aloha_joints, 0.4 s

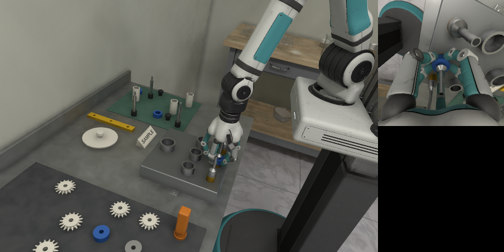R joints -35 26 135 1 19 73, 350 209 81, 0 0 -100, 79 -62 0, 33, tips 0 -24 147, 23 -8 146, 15 20 146, -15 20 147, -23 -7 146. Torso joints 734. Base. Camera 329 923 638, 15 -82 -54, -95 -27 15
[-0.619, 0.446, 2.364, 0.010, 0.332, 1.274, 0.21, 0.000, -0.024, 0.147, 0.023, -0.008, 0.146, 0.015, 0.020, 0.146, -0.015, 0.020, 0.147, -0.023, -0.007, 0.146, 0.734, 0.000, 0.000, 0.000]

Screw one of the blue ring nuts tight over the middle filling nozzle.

[-0.618, 0.445, 2.364, 0.014, 0.332, 2.118, 0.11, 0.000, -0.001, 0.134, -0.005, 0.004, 0.128, -0.003, -0.004, 0.129, 0.003, -0.005, 0.128, 0.006, -0.001, 0.128, 0.734, 0.000, 0.000, 0.000]
